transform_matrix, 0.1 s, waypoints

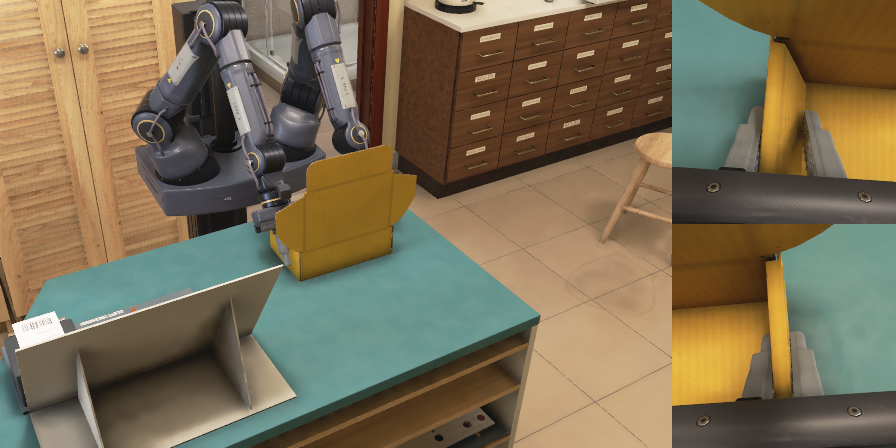R 549 -74 908, 57 0 -82, 1 -100 1, 9. L 549 142 914, 58 0 -81, 1 -100 0, 28. Base. Camera 1795 -643 1884, -74 40 -54, 47 88 2
right matrix: 0.822 0.007 0.569 0.549 0.009 -1.000 0.000 -0.074 0.569 0.005 -0.822 0.908; gripper: 0.009
left matrix: 0.813 0.009 0.582 0.549 0.010 -1.000 0.003 0.142 0.582 0.003 -0.813 0.914; gripper: 0.028
base: 0.000 0.000 0.000

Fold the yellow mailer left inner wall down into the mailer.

right matrix: 0.818 0.006 0.575 0.549 0.012 -1.000 -0.006 -0.075 0.575 0.012 -0.818 0.904; gripper: 0.007
left matrix: 0.818 0.015 0.576 0.550 0.008 -1.000 0.013 0.144 0.576 -0.006 -0.818 0.908; gripper: 0.025
